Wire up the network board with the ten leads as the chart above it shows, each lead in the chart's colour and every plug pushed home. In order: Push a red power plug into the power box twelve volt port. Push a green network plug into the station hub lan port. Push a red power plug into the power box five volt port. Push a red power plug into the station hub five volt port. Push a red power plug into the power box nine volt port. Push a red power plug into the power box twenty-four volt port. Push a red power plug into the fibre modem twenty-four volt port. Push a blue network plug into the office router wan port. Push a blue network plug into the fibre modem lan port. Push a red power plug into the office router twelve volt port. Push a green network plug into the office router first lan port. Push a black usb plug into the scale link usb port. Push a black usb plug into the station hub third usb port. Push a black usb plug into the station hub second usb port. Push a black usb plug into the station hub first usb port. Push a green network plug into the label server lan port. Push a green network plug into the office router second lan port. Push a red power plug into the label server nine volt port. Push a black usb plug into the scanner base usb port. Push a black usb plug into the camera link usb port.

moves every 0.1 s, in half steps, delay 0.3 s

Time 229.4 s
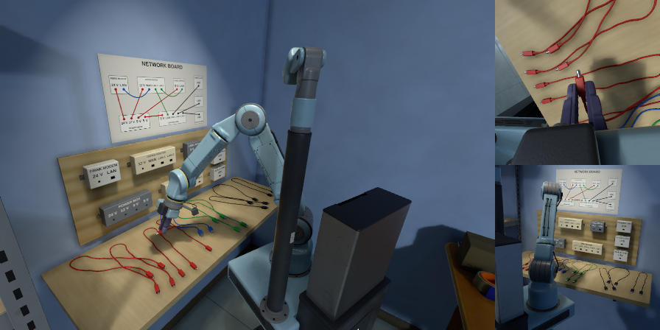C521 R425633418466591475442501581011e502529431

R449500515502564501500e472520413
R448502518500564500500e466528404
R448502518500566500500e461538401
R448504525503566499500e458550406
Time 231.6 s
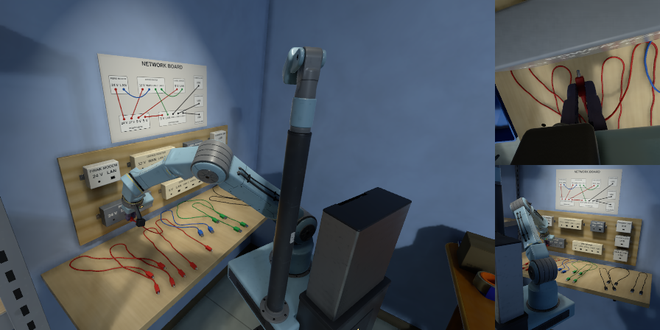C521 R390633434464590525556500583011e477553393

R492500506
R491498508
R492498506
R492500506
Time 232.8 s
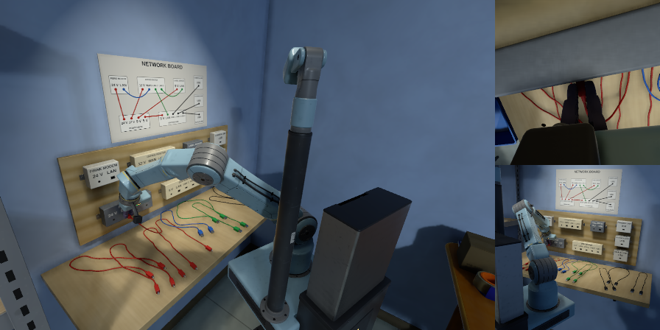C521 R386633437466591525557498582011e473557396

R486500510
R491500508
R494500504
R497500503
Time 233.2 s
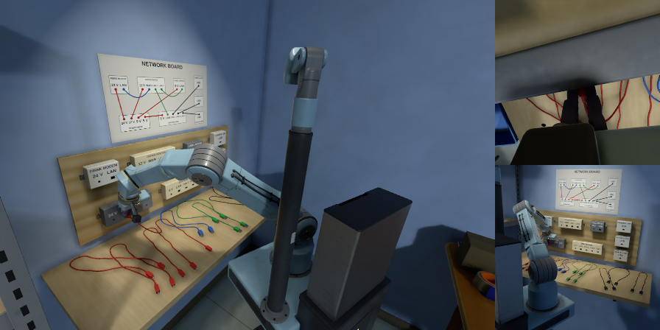C521 R385633438467591525557498582011e472557396

hold
hold
R499500502499500502510
R499500502499500502508
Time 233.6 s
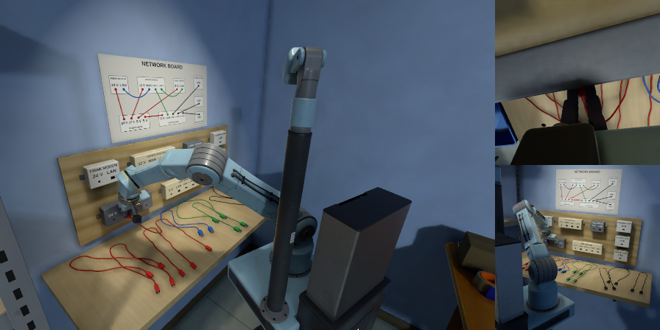C521 R385633438465590525556499583011e473557396

R500498500
R501496498
R506490494
R516484489
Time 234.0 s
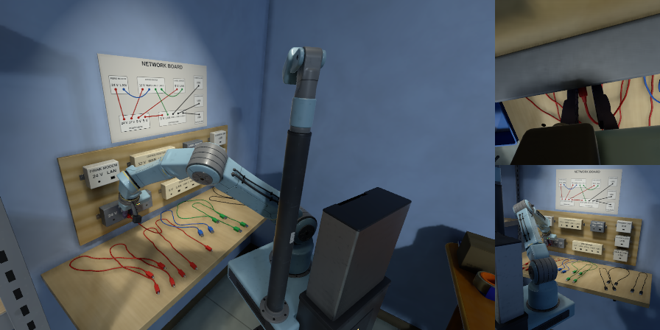C521 R385633438465590525556499583019e473556396

R540474482500490500500
R563468475500476500500
R574474480500456500500
R572486492500440500504
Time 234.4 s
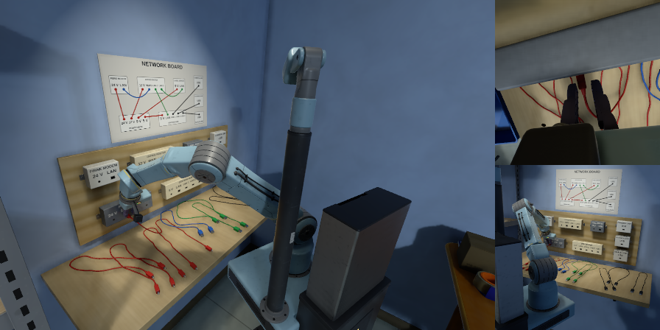C521 R389629435464590524554499584019e478551395

R568492504500436500500
R565494507500438500500e553452587
R563498513500440500500
R559502520500444500500
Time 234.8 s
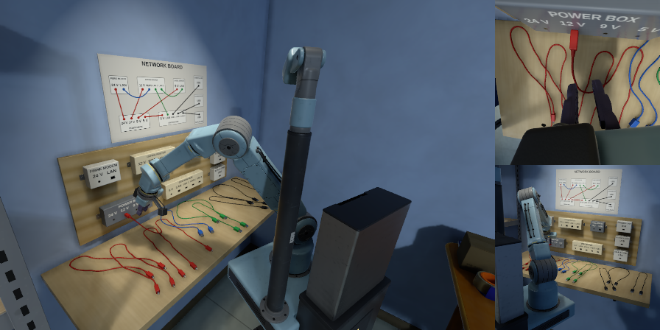C521 R405625433457590508516499599023e493535409

R556502523500444500500
R556504523500442500500
R556506527500440500500
R560508535501436498500
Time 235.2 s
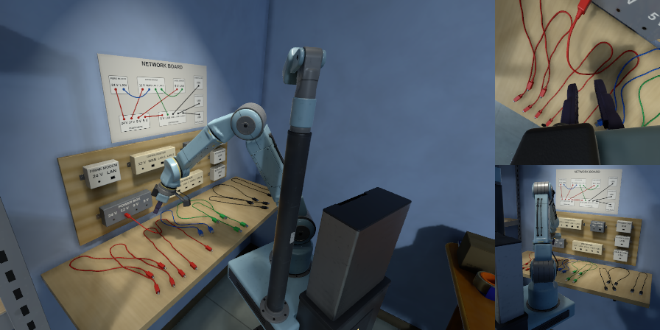C521 R418625437458590489472499596023e503529427

R563510538501432498500
R565514540498432499500
R563514544498430499500
R560516547500430500500
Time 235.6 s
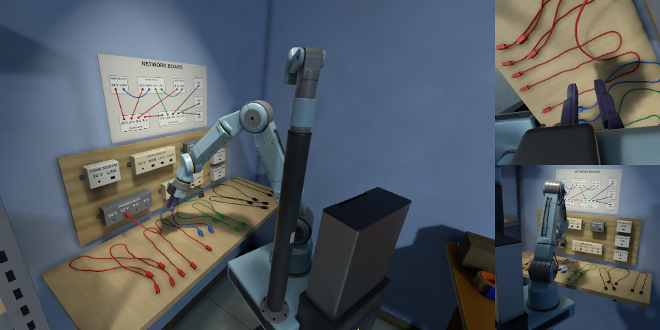C521 R432627444468590471431499572023e508528440

R560518547501432498500e495514540
R559520549501432498500
R557520551500432500500
R558524555500430500500
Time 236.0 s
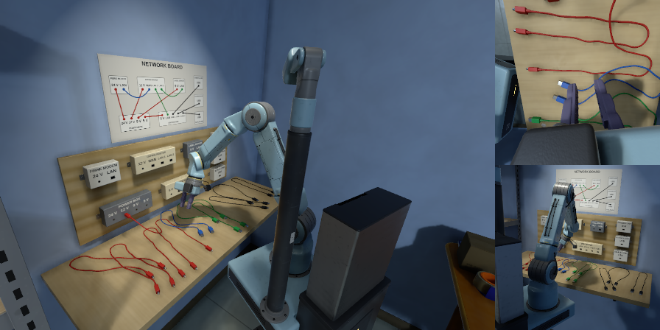C521 R446630454488590459404499527023e509530451

R554526554501432498500
R552532553501432498500e502526558
R550536552501432498500e513530570
R543540548501438498500e520536580
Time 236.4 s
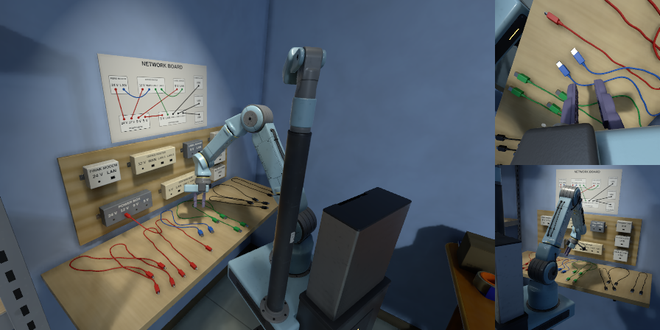C521 R458635466510591459403499475023e508534460

R534542539500446500500e526544587
R524540529500462500500e520542572
R515536518502476501500e507534549
R504524506502488501500e501522528
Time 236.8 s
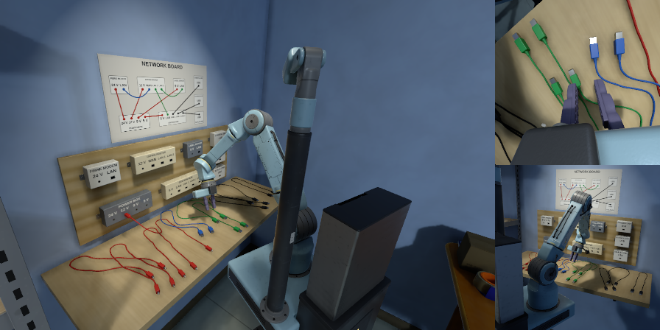C521 R467644476528590468425500434023e512542477

R501514503500496500500e501514517
R501506503e499508508
Re499502502
hold
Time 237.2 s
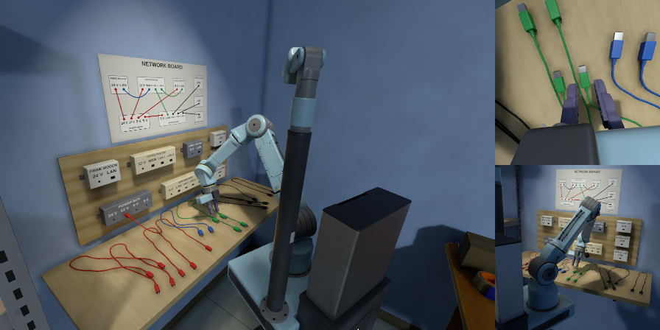C521 R469650479531591472433500426023e513548485

hold
R503506497
R505512497e504510512
R500522500e504524527
R497530503e496528526
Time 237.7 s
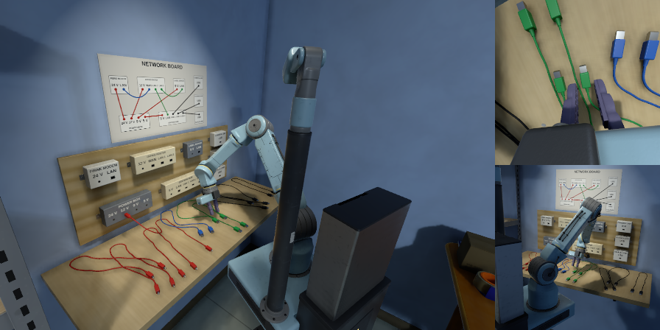C521 R470650479531591472433500426023e513548486

R495532503e490524518
R498528499
R500518500
R500508500500500500477
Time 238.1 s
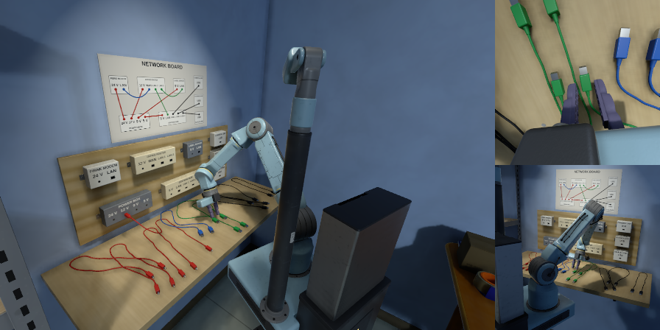C521 R469655479531591471433500426023e513553490

hold
R499502502
hold
hold
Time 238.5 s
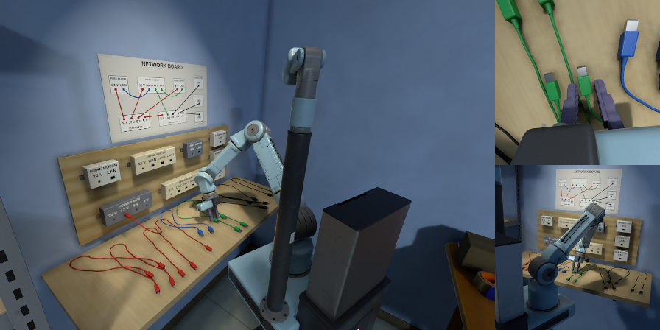C521 R469659479531591471433500426019e512555491

hold
hold
hold
R500492500502504501500
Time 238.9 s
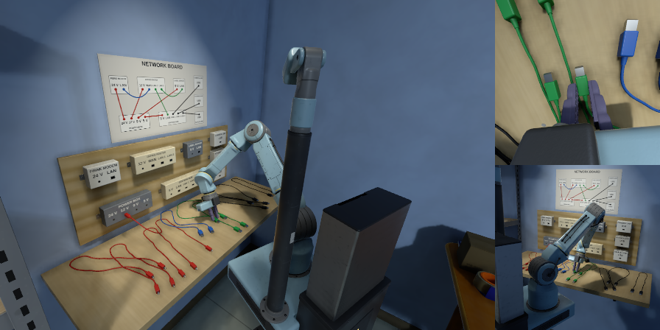C521 R469659479531591471433499426015e512555491

R500480500502512501500
R497462495500532500500
R492452491498554499500
R489448490498572499500
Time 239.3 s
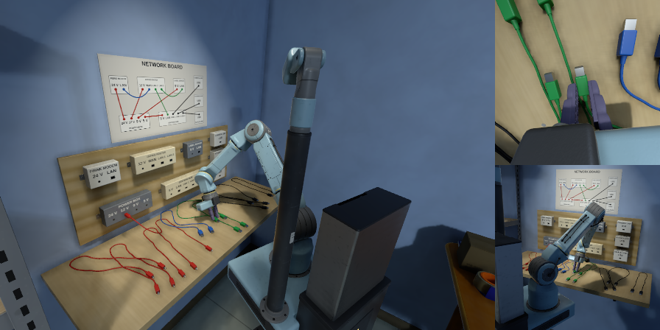C521 R469657479530591471430500429015e513553491

R487452489500582500500
R483456488500584500500
R477458486500584500500
R473460487500584500500
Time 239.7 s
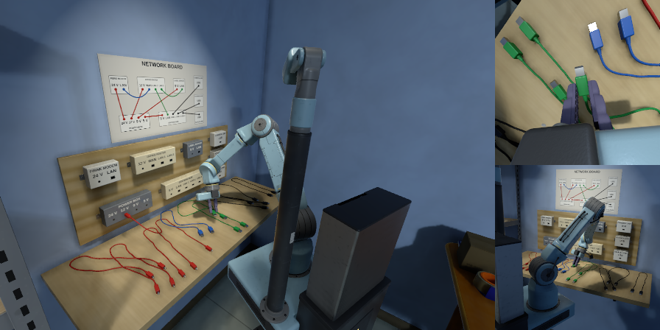C521 R467646477512591459404500472015e522545486

R466464487500584500500
R459470491500586500500
R453478495499586502500
R451484501499586502500
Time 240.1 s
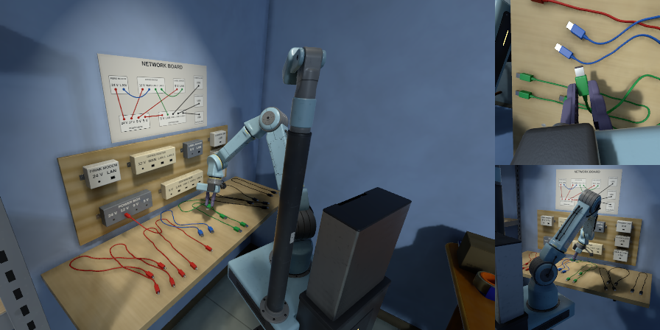C521 R461637474485591460407500536015e527536477

R451488507500586500500
R453494509500582500500
R453496514502576501500
R459498516502570501500
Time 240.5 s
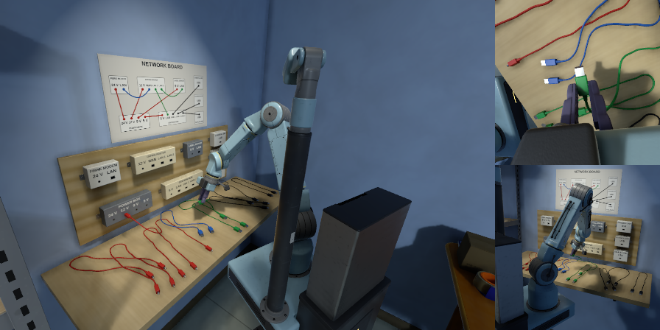C521 R450633474463590478449501586015e525530465

R465500516500562500500
R469500517500558500500
R468502519500556500500e452502448
R469502517501556498500e451506452
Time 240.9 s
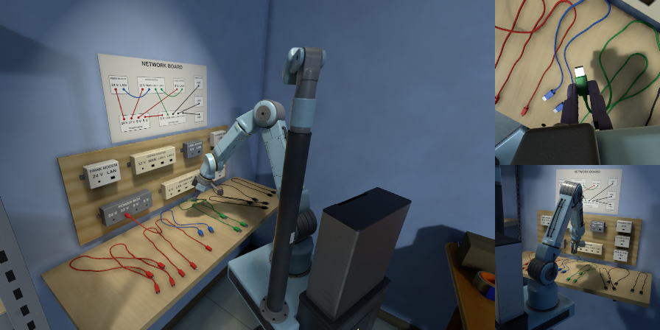C521 R441633477457590499500501600015e517528455

R468504521501554498500
R460504527502548501500
R455506527502534501500
R463504523500518500500
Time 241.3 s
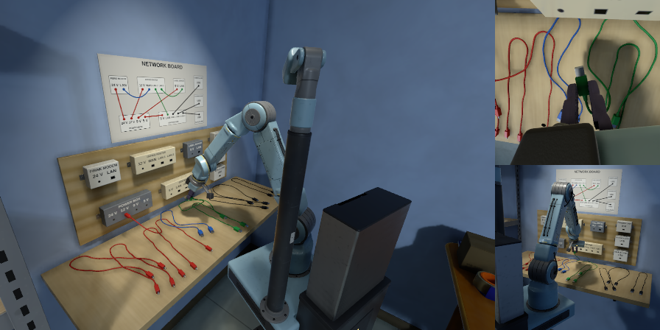C521 R434633481461590517541501591015e506529444

R473502518500506500500
R485502512500502500500
R492502504
hold
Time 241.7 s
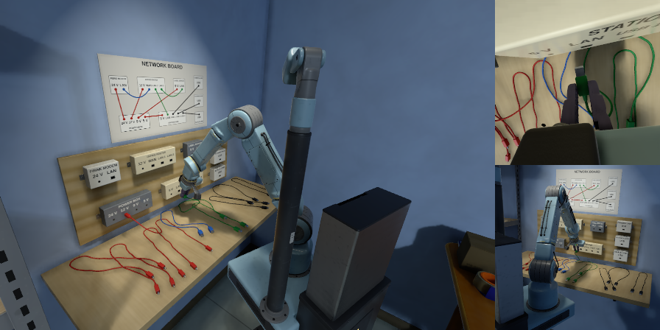C521 R426634486464590524555500583015e497534440

R500500500
hold
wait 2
R503498505
R504496508
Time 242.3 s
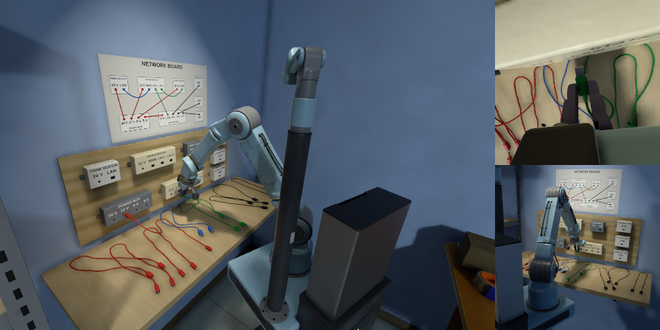C521 R425634487464590524555500583015e496534441

R504496508
R502496507
R501496509
R501496509
R499496508
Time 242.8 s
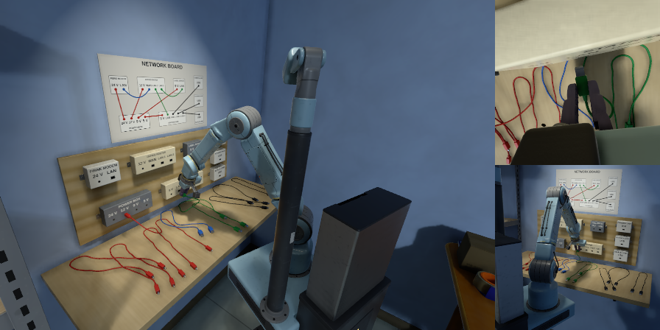C521 R426633488464590524555500583015e497534442

R497498508
R496500507
R494500506
R494498506
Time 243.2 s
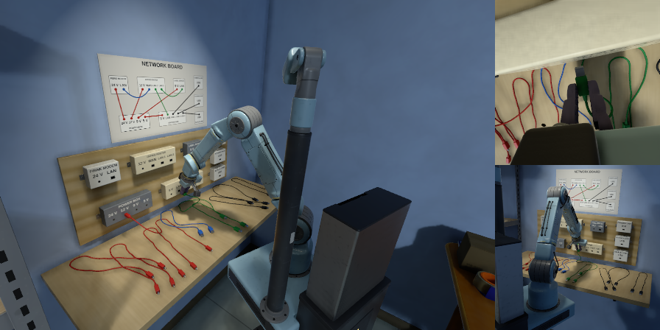C521 R426632490464590524555500583015e497534443

R491500508
R491500508
R491500508
R489502509
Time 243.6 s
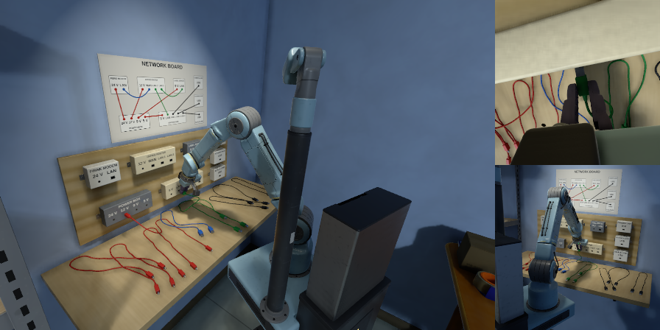C521 R425632492464590524555500583015e496535444

R489502509
R489502509
R485502512502500501500
R483502513
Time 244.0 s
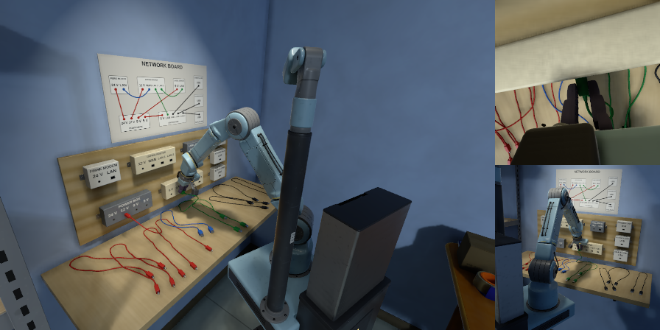C521 R423632492464590524556500583015e495536444

R485502512
R491502508
R496502505
R499502502
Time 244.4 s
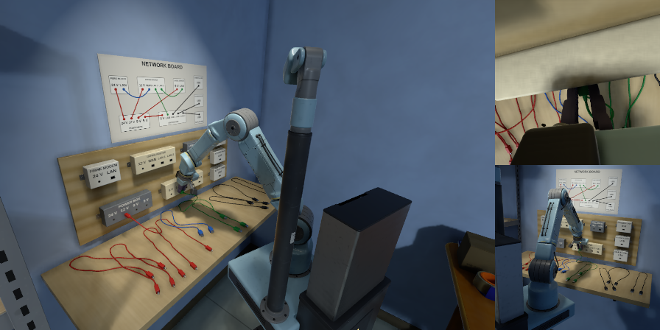C521 R422632493465591524556500583015e494537444

R502502501
hold
hold
R502500501500500500510
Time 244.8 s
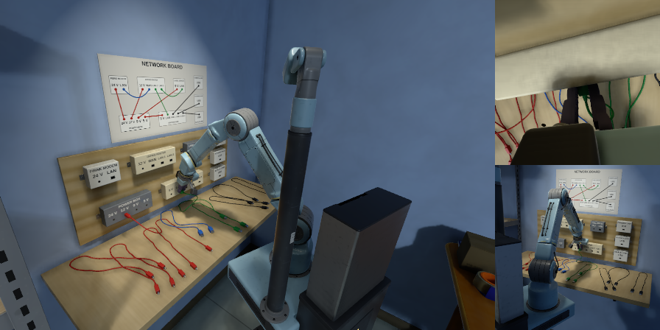C521 R422632493464590524556500583015e494536444

R502500501500500500508
hold
hold
hold
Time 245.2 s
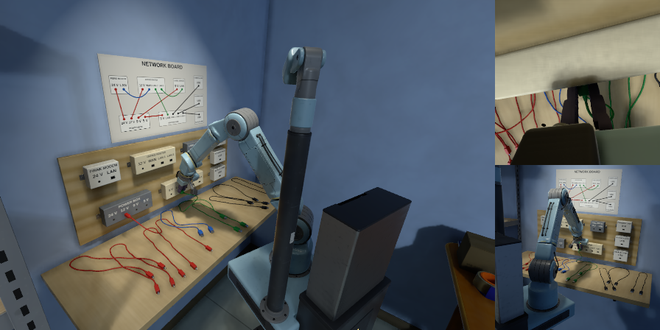C521 R422632493464590524555500583019e495536444

R501500498
R501498496
R508490494
R518482485500498500500
R535472463500486500500
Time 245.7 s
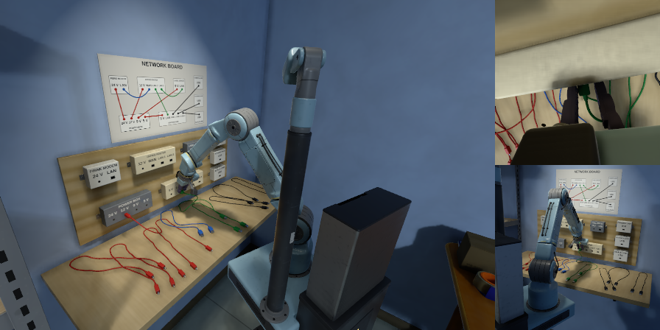C521 R422632493464590524556500583023e495536444

R545468448500470500500
R543474441500452500500
R533486439501440498496
R523494436501432498500
